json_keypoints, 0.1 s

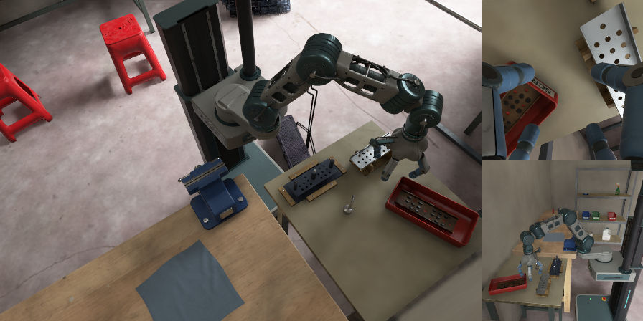R 597 246 969, 2 1 -100, -21 98 0, 95, tips 0 -57 158, 58 0 158, 0 57 157, -57 0 157. Base. Camera 777 -376 1874, -47 24 -85, 58 81 -10
{"arm": {"points": [594.5, 244.4, 1089.3, 608.8, 189.3, 969.0, 585.1, 301.8, 969.6], "thumb": [0.0, -57.1, 157.7], "index": [57.6, 0.0, 157.8], "middle": [0.0, 56.9, 157.5], "ring": [-57.4, 0.0, 157.1]}, "base": [0.0, 0.0, 0.000]}

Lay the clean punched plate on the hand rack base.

{"arm": {"points": [541.3, 244.3, 1092.3, 570.8, 194.3, 972.6, 513.1, 293.8, 972.1], "thumb": [0.0, -57.2, 157.8], "index": [57.5, 0.0, 157.8], "middle": [0.0, 57.0, 157.5], "ring": [-57.8, 0.0, 157.2]}}
